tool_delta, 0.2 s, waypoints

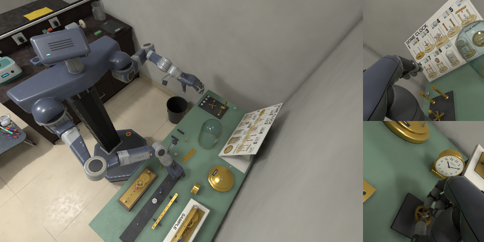R 41 1087 315, 0 100 -1, 81 0 -59, 14, tips 18 26 106, 18 67 108, 6 43 72, -10 40 64, -22 39 58. L 126 851 749, 40 91 -5, -85 39 36, 96, tips 15 12 123, 21 -106 124, 4 -106 125, -13 -107 122, -28 -104 102. Base. Camera 1108, 6 85 53, 100 -7 0

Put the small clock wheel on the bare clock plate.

R500499494500500500486t500503499i501495498m500500497r500500497l501500498 L500500500500500500500 B500500500
